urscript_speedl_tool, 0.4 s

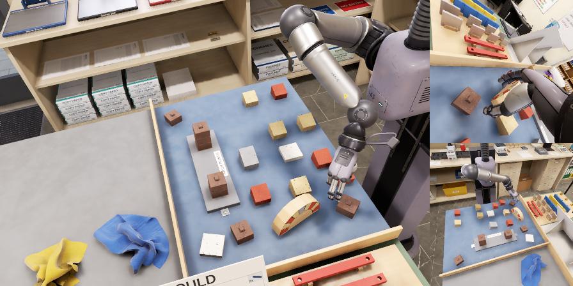R 257 765 521, 6 100 -5, -63 0 -77, 59, tips 13 3 105, 20 75 106, 5 75 105, -8 34 56. Base. Camera 868, -7 73 68, 100 10 0

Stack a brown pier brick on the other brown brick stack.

speedl(in_tool([0.036, -0.026, 0.056, -0.01, -0.11, -0.06]), a=5)
rq_move(67)
set_thumb([0.000, 0.000, 0.000])
set_index([0.000, 0.000, 0.000])
set_middle([0.000, 0.000, 0.000])
set_ring([0.000, 0.000, 0.000])
set_base([0.000, 0.000, 0.000])
